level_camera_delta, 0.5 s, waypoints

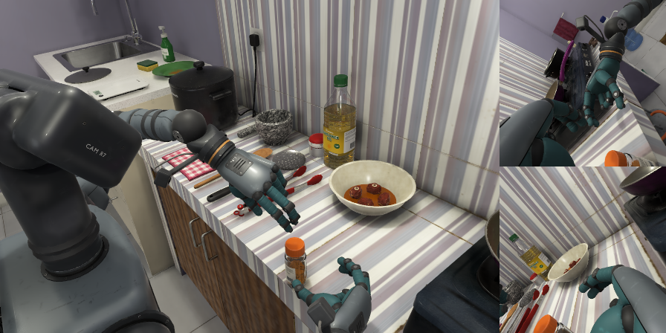R 72 503 434, -36 26 90, 93 0 38, 76, tips 15 1 124, 23 92 125, 6 93 125, -10 40 66, -21 39 60. L -3 432 518, 42 91 5, -62 24 75, 77, tips 15 -1 124, 23 -92 126, 6 -92 125, -10 -40 66, -22 -39 59. Camera 612, -5 53 85, 99 10 0

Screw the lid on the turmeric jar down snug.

done
